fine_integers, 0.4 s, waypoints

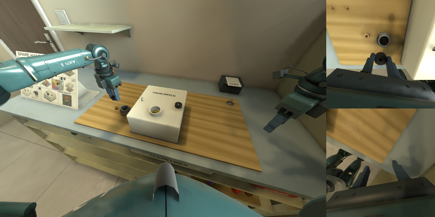R 342 -359 207, 0 0 -100, 47 -88 0, 64. L 554 258 148, 0 0 -100, -46 -89 0, 33. Base. Head 1 43. Camera 112 2 484, 73 1 -68, 2 -100 0
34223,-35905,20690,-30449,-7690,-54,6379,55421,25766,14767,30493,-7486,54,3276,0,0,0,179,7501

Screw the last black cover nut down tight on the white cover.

34217,-35914,20671,-30446,-7690,-52,6379,54653,13470,21119,31344,314,31,2687,-2,4,-2,185,7500
